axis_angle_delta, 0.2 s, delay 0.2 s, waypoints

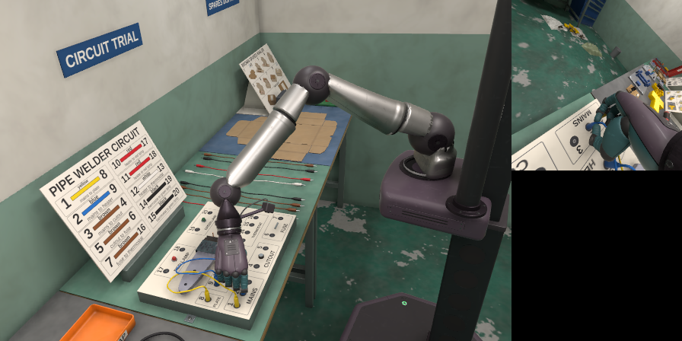R 377 497 843, 0 1 -100, -58 81 0, 0, tips 17 36 106, 20 53 107, 6 44 64, -10 41 57, -22 41 52. Base. Camera -59 1083 1591, 46 -73 -50, -86 -50 -7

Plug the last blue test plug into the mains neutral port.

position: 0.1 -0.1 -0.6; rotation: -0.78 -0.55 0.29 0.3; thumb: 0.2 1.3 -0.7; index: 0.2 -1.2 -0.7; middle: 0.0 0.1 -0.1; ring: -0.1 0.2 -0.1; little: 0.0 0.0 0.0
base: 0.0 0.0 0.0
